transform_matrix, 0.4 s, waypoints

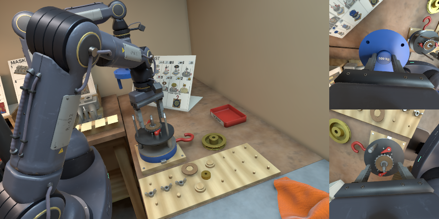R 384 87 166, 0 0 -100, -93 -38 0, 78. L 372 346 313, 0 0 -100, 0 -100 0, 43. Base. Camera 300 -563 525, 18 87 -45, 95 -28 -16
right matrix: 0.377 -0.926 -0.001 0.384 -0.926 -0.377 0.003 0.087 -0.003 0.000 -1.000 0.166; gripper: 0.078
left matrix: 1.000 0.000 -0.001 0.372 0.000 -1.000 0.001 0.346 -0.001 -0.001 -1.000 0.313; gripper: 0.043
base: 0.000 0.000 0.000

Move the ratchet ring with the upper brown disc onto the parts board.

right matrix: 0.377 -0.926 0.003 0.385 -0.926 -0.377 -0.005 0.086 0.006 -0.001 -1.000 0.145; gripper: 0.038
left matrix: 1.000 0.000 -0.001 0.372 0.000 -1.000 0.001 0.346 -0.001 -0.001 -1.000 0.314; gripper: 0.034
